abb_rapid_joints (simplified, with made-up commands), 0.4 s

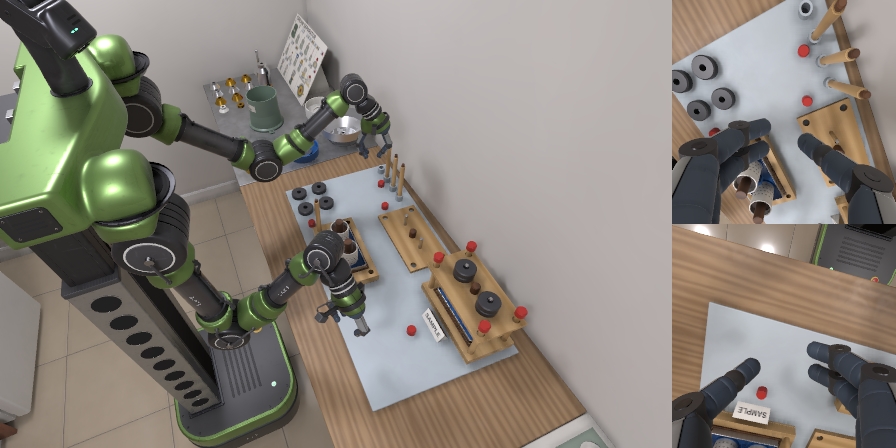R joints 12 1 138 -36 -111 -142, 399 -350 191, 0 0 -100, -32 95 0, 43, tips 0 -31 145, 12 30 147, -12 30 147. L joints -4 41 87 17 -93 158, 704 143 253, -3 2 -100, 84 -54 -3, 25, tips 0 22 145, 12 -21 147, -12 -21 147. Torso joints 616. Base. Camera 230 -763 1085, 22 61 -76, 92 -38 -4
T_ROB_R: MoveAbsJ [11.8,0.9,137.6,-36.3,-110.6,-142.3], v10, fine, tool0;
T_ROB_R: g_MoveTo 43.4;
T_ROB_R: Set_thumb [0.0,-30.8,145.2];
T_ROB_R: Set_index [11.5,29.5,146.9];
T_ROB_R: Set_middle [-11.5,29.7,146.6];
T_ROB_L: MoveAbsJ [-4.4,41.0,86.7,17.0,-92.8,158.1], v10, fine, tool0;
T_ROB_L: g_MoveTo 25.1;
T_ROB_L: Set_thumb [0.0,21.5,145.5];
T_ROB_L: Set_index [11.5,-20.6,146.9];
T_ROB_L: Set_middle [-11.5,-20.7,146.7];
Set_torso [616.1];
Set_base [0.0,0.0,0.0];

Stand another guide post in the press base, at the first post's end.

T_ROB_R: MoveAbsJ [11.8,0.9,137.7,-36.3,-110.6,-142.3], v10, fine, tool0;
T_ROB_R: Set_thumb [0.0,-30.9,145.1];
T_ROB_R: Set_index [11.5,29.4,146.8];
T_ROB_R: Set_middle [-11.5,29.9,146.5];
T_ROB_L: MoveAbsJ [-1.3,54.3,55.3,17.6,-73.6,153.4], v400, fine, tool0;
T_ROB_L: g_MoveTo 25.6;
T_ROB_L: Set_thumb [0.0,21.6,145.4];
T_ROB_L: Set_index [11.5,-21.0,146.8];
T_ROB_L: Set_middle [-11.5,-21.6,146.7];
